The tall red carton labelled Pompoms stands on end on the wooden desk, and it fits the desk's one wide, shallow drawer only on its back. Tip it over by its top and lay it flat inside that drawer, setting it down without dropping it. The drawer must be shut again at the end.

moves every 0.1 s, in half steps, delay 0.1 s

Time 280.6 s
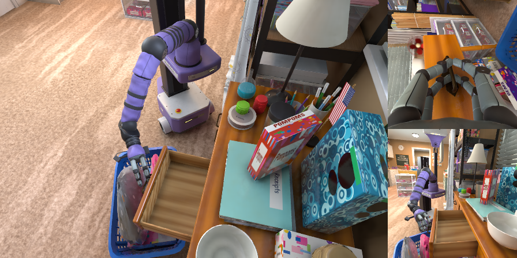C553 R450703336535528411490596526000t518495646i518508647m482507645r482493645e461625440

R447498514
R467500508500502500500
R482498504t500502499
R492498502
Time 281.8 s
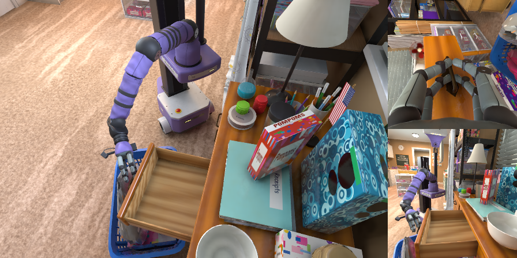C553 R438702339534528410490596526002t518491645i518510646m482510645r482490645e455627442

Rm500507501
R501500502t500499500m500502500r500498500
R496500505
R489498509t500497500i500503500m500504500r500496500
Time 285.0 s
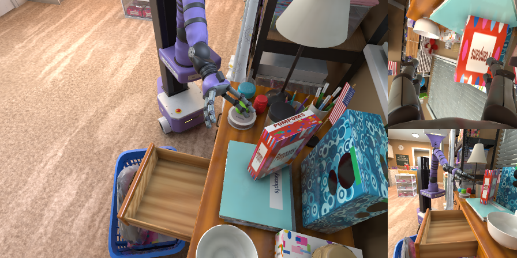C553 R532628358538528412588519544126t518426647i518574646m482574646r482426646e495569484

R593462495506506480500
R577468495507504484500
R555478497504502488500
R534486498502502492500
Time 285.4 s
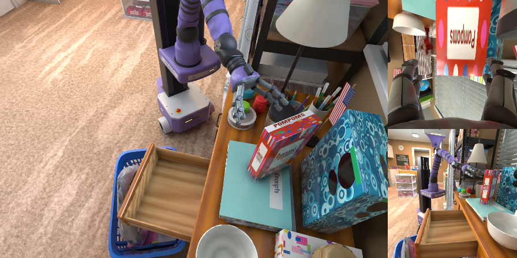C553 R552620356538528412591503541126t518426647i518574646m482574646r482426646e504570484

R513494499
R503496501
hold
hold
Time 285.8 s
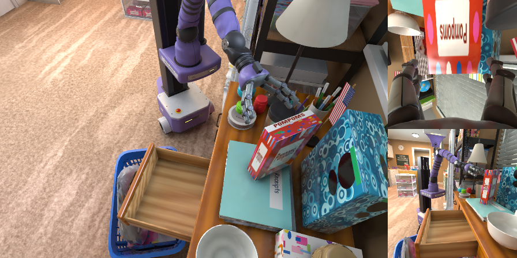C553 R557618356538528412592500540126t518426647i518574646m482574646r482426646e506571484

hold
R500500500t500495497i500505498m500505498r500495498
Rt500486492i500514493m500514493r500486493
Rt500478486i500523487m500523487r500478487
Rt500478484i500523485m500523485r500478485
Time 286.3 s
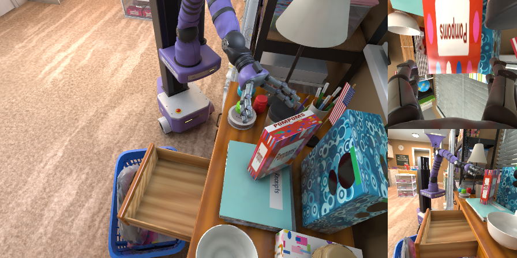C553 R557618356538528412592500540126t518417641i518583642m482583642r482417642e506571484

Rt500485487m500515488r500484488
Rt500494494i500507494
Rt500499498m500503497r500497497
hold
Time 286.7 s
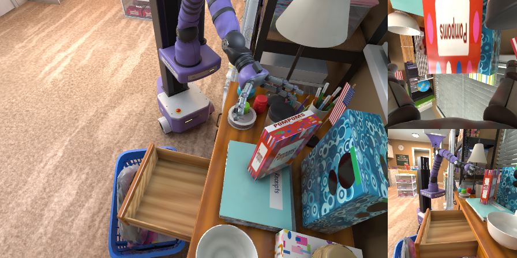C553 R557618356538528412592500540126t518399627i518601630m482600630r482399629e506571484

hold
R503502493
R506506487
R514512477
R518514468500502500500
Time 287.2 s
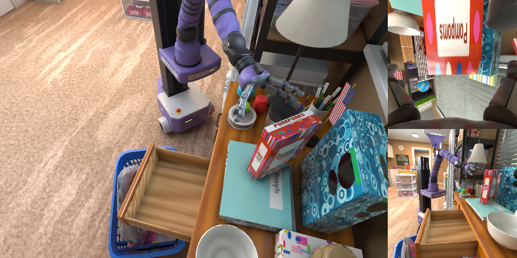C553 R557619354538528412592500540126t518399627i518602629m482601629r482399629e507571482

R523518458
R523518453
R519518455
R516514462t500503502i500497502m500497502r500503502
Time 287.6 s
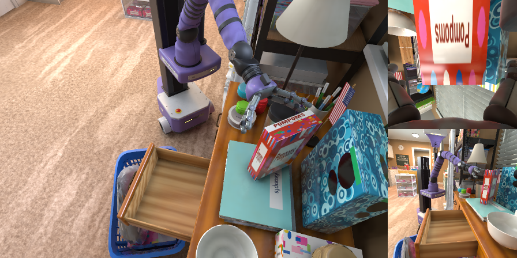C553 R562623346538528412592500539126t518399627i518602629m482601629r482399629e511577475

R514508473t500505504i500494503m500494503r500506503
R507506481t500505505m500494504r500506504
R504502491t500505504i500495502m500494503r500506503
Rt500505504i500494503m500495503r500505503
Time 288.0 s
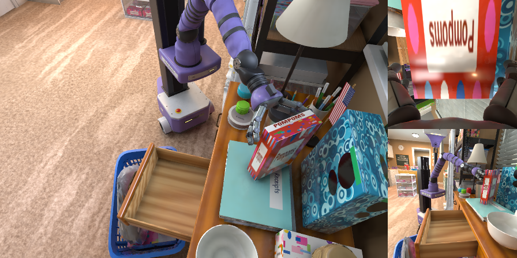C553 R565625339538528412592500539126t518403630i518597632m482596632r482404633e513582469

R500496500t500505504i500495503m500495503r500505503
Ri500494505m500495504r500505504
Rt500504504i500496504m500495504r500505504
Rt500504504i500495504m500501500r500505504
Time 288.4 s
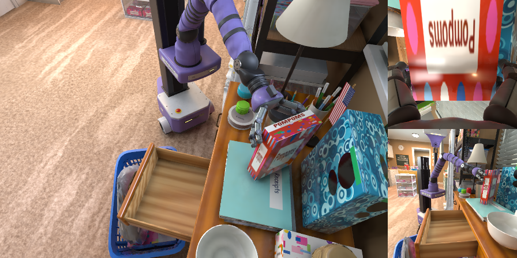C553 R565625339538528412592500539126t518409636i518590636m482590636r482410636e514582468

Rt500505504i500493504m500501499r500501500
R500500500t500507504i500493504r500500499
Rt500507504i500499501
Rt500502501
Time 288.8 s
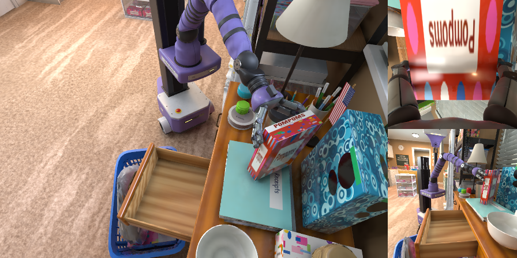C553 R565625339538528412592500539126t518415641i518585640m482591636r482412638e514582468

Rt500507503i500486506m500487507r500511506
Rt500515505i500470510m500474511r500525510
Rt500523507i500459510m500464512r500535511
Rt500523507i500463509m500470510
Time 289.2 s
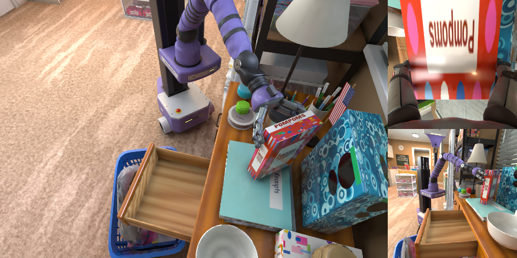C553 R565625339538528412592500539126t518418642i518582642m482585639r482417640e514582468

Rm500474509
Rm500476508
R499498498t500521506
R497494499
R491488501
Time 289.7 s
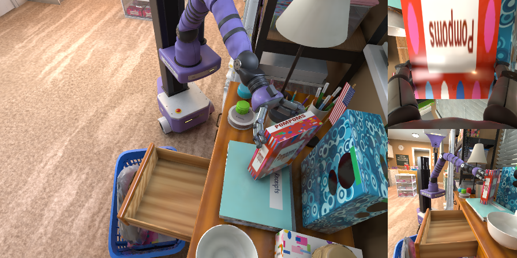C553 R565625338538527412592500539126t518421643i518579642m482580640r482420641e514582468

R483478503500504500500
R468470505500506500500
R451474509500508500500
R427482507500514500500t500522507i500465509m500477508
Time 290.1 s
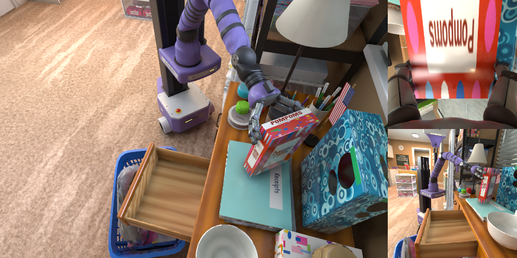C553 R560621339535528411593500536126t519421642i518579642m482580640r482420641e512580470

R415488510500518500500
R405494509500520500500
R399498508501522502500
R400498510501522502500m500478507r500528508
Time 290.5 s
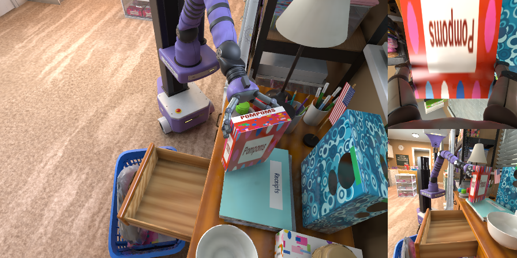C553 R540620341522528407597500523126t519421643i518579642m482580640r482420641e510576476

R401496511502520499500
R399498511502520499500
R399500508501522502500
R403504506501522502500e498496504
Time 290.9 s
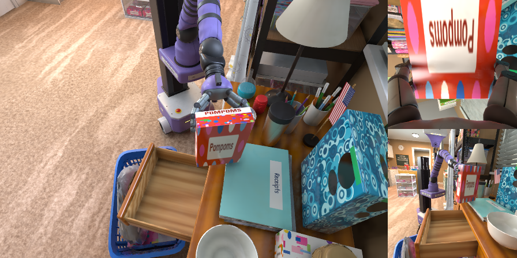C553 R518620343508530405600500508126t519421643i518579642m482580640r482420641e509573480

R402510501500522500500t500523506i500464508m500480507
R402516497500524500500
R407522494502524499500
R413524492502524499500
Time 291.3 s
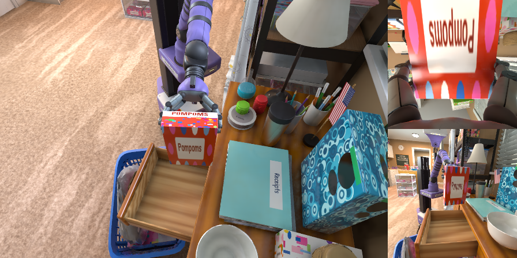C553 R496623343491530405600500491126t519421642i518579642m482580640r482421641e509573480

R422522492501522502500
R445518491501516502500
R462510495500510500500
R478504499500506500500
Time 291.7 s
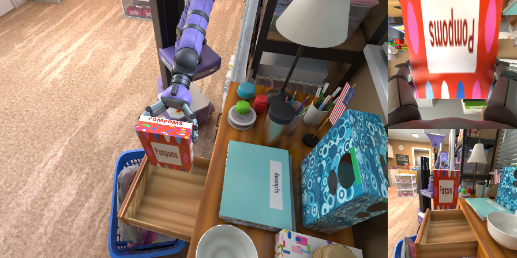C553 R482628341479531407598500478126t519421642i518579642m482580640r482421641e512577475

hold
Rt499523507i500463509m500481507r500527508
hold
hold
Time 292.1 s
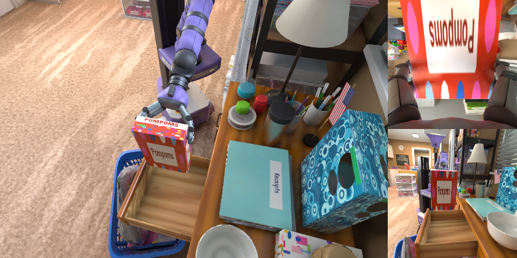C553 R479629341476531408597500475126t518421642i518579642m482580640r482421641e513578473

R497500502499502494500
R491502505497506488500
R482504509495510477500
R476506510495514468500t500524507i500462509m500482507
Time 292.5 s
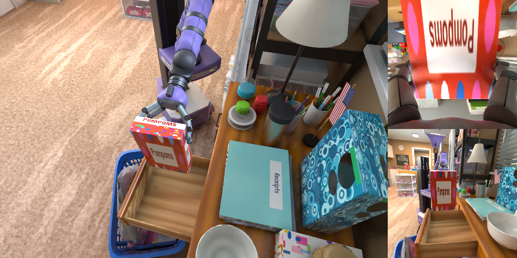C553 R478630342476532408596493472126t518421643i518579642m482580640r482421641e512578473

R467508511494518459500
R468510513492522453500
R468512513491524451500
R474516511493524450500
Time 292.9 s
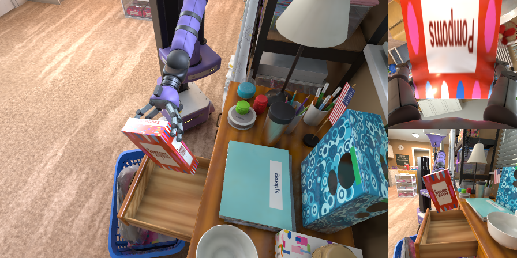C553 R471632344473535410583462460126t518421643i518579642m482581640r482421641e508576474

R476518510493524450500m500483507r500526508
R480518510493524450500
R482518509496526451500
R484518508496526451500
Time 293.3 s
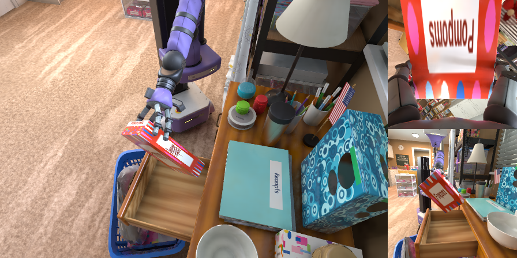C553 R466637346471541414555433450126t518421643i518579642m482581640r482421641e504576473

R490520506494526452500
R491520508494528452500
R500522507494530452500i500461509m500484506
R504524507494532452500
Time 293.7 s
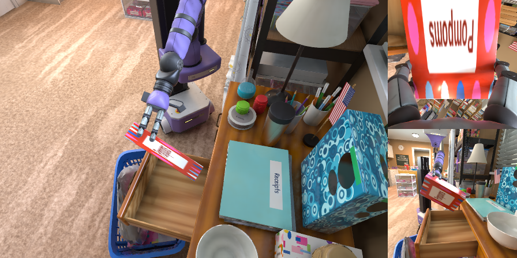C553 R463642348469549418515418445126t518421642i518579642m482581640r482420641e505577471

R509526506495532454500
R511528507493532455500
R511526507493534455500
R511526507493534455500e555536483
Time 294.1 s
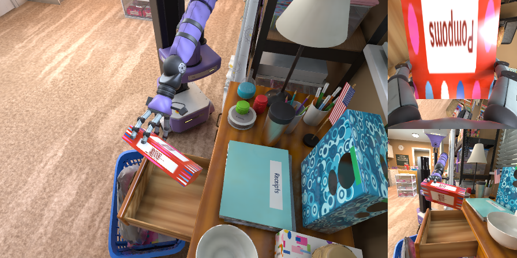C553 R465649349468557424473418450126t518421642i518579643m482581640r482420641e514582468

R517526504494534456500e550538481
R517526504494534456500e538536481
R519526500494534456500t500525507m500485506e535536481
R523526495494534456500e531538478
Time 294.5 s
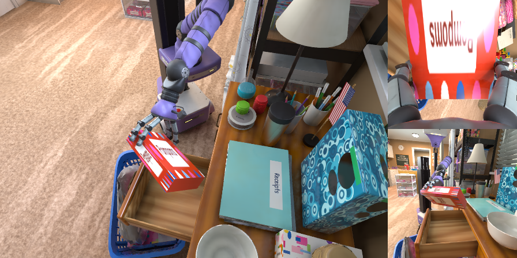C553 R468656350469565430436432465126t518421643i518579643m482581640r482420641e525590464

R526526493497536457500e526540477
R527524490497536457500e520538479
R530524488495536458500e514534480
R530524488495536458500e507530481
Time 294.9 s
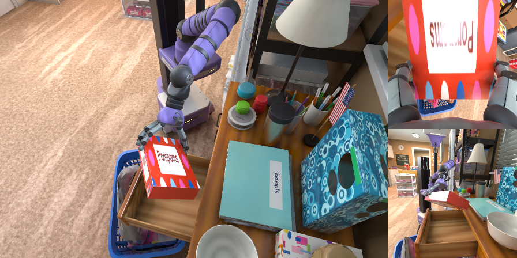C553 R474662348473573437411456487126t518421643i518579643m482581640r482421641e532600459

R529526489498536459500e501530478
R526526489501534460500e494528475
R526526489505530462500e487524475
R524522490506526468500e483520475
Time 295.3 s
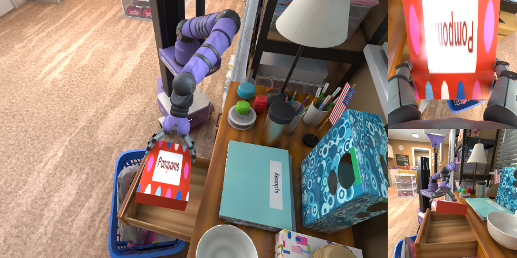C553 R481669346481581445402485513126t518421643i518579642m482581640r482421641e532607454

R516516492504518476500t501526507i500459509
R509508495503510486500
R503500498
R502498499497500499500
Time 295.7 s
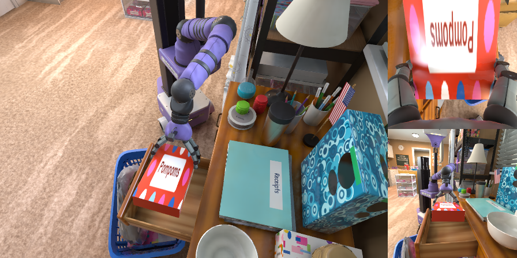C553 R484673344487586451403499525126t518422643i518579642m482582640r482421641e529611450

hold
hold
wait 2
R500494500
hold
